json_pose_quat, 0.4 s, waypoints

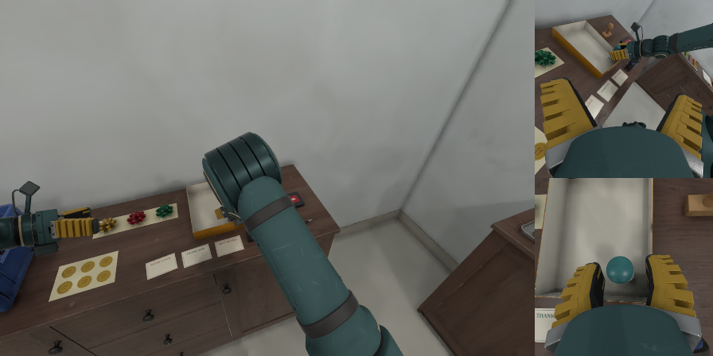R 684 -100 70, 65 10 -75, 16 -99 0, 50. L 578 227 272, 28 -89 -37, -81 -43 41, 87. Camera 90 -29 715, 72 -26 -65, -34 -94 0
{"right": {"position": [0.684, -0.100, 0.070], "rotation": [0.028, -0.932, -0.074, -0.353], "gripper": 0.050}, "left": {"position": [0.578, 0.227, 0.272], "rotation": [0.424, 0.760, -0.326, 0.368], "gripper": 0.087}}

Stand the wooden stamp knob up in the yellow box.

{"right": {"position": [0.671, -0.124, 0.146], "rotation": [0.024, -0.932, -0.063, -0.357], "gripper": 0.062}, "left": {"position": [0.578, 0.227, 0.273]}}
